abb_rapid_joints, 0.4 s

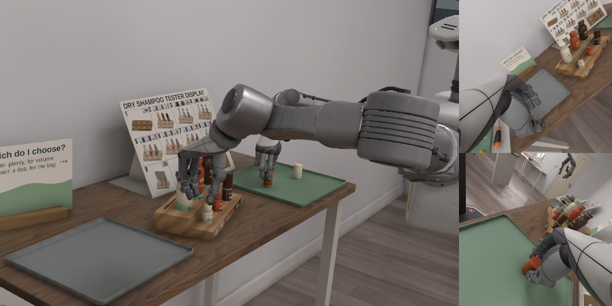R joints 45 61 -36 97 105 -79 -56, 610 -297 886, 0 0 -100, -4 100 0, 22, tips 15 31 134, 26 70 136, 7 69 135, -11 43 71. L joints 78 111 -79 139 79 -46 41, 502 397 1053, -1 0 -100, -97 25 1, 31, tips 15 -27 134, 26 -74 135, 7 -74 135, -11 -44 71. Torso joints 679. Base. Camera -22 1462 1497, 39 -88 -28, -90 -42 7
T_ROB_R: MoveAbsJ [45.5,61.4,-36.3,97.0,105.5,-78.7,-55.9], vmax, fine, tool0;
T_ROB_R: g_MoveTo 22.5;
T_ROB_R: Set_thumb [15.3,30.7,134.3];
T_ROB_R: Set_index [25.7,69.6,135.9];
T_ROB_R: Set_middle [6.7,69.2,135.3];
T_ROB_R: Set_ring [-10.7,43.4,71.2];
T_ROB_L: MoveAbsJ [78.0,111.1,-78.6,138.7,78.7,-46.3,40.8], vmax, fine, tool0;
T_ROB_L: g_MoveTo 30.8;
T_ROB_L: Set_thumb [14.7,-27.1,133.7];
T_ROB_L: Set_index [25.6,-74.2,134.9];
T_ROB_L: Set_middle [6.8,-73.9,134.9];
T_ROB_L: Set_ring [-10.6,-43.7,71.3];
Set_torso [678.9];
Set_base [0.0,0.0,0.0];

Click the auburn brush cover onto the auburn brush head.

T_ROB_R: MoveAbsJ [45.5,61.4,-36.3,97.0,105.5,-78.7,-55.8], vmax, fine, tool0;
T_ROB_R: g_MoveTo 5.3;
T_ROB_R: Set_thumb [17.1,48.0,129.4];
T_ROB_R: Set_index [24.0,59.5,133.0];
T_ROB_R: Set_middle [6.8,61.4,132.4];
T_ROB_R: Set_ring [-10.7,43.4,68.2];
T_ROB_L: g_MoveTo 30.9;
T_ROB_L: Set_thumb [14.3,-27.2,133.7];
T_ROB_L: Set_ring [-10.6,-43.7,70.8];
